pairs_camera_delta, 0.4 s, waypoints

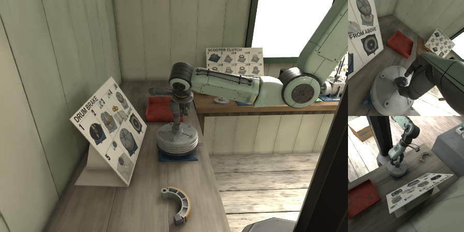R 14 25 917, 0 89 46, 8 -45 89, 21, tips 19 28 149, 20 84 150, 8 53 90, -14 49 79. Camera 575, 0 -89 -45

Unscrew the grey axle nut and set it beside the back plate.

position x=+0 y=+0 z=+0 rotation rx=-0.1 ry=-0.1 rz=-0.2 grip=-11 thumb thumb_x=+0 thumb_y=+8 thumb_z=+0 index index_x=+1 index_y=-9 index_z=+0 middle middle_x=+0 middle_y=+0 middle_z=+0 ring ring_x=+0 ring_y=+0 ring_z=-1
